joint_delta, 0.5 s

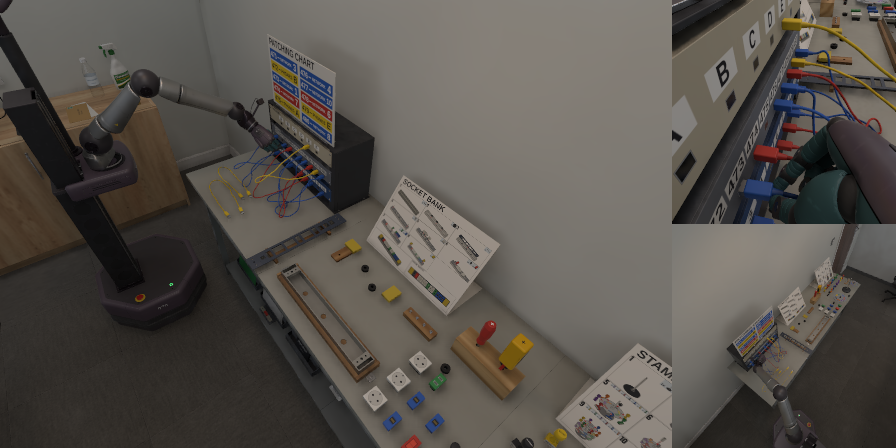R joints 27 50 18 72 102 -39 -39, 736 -277 937, 60 -2 -80, -3 -100 0, 0, tips 13 39 124, 16 56 126, 6 43 73, -10 40 65, -21 39 58. Torso joints 623. Base. Camera 162 -1588 1842, 40 59 -70, 84 -55 2

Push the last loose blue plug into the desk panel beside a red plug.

R491517505473505491490501t504515495i503483494m500500494r500500494l501501496 B500500500
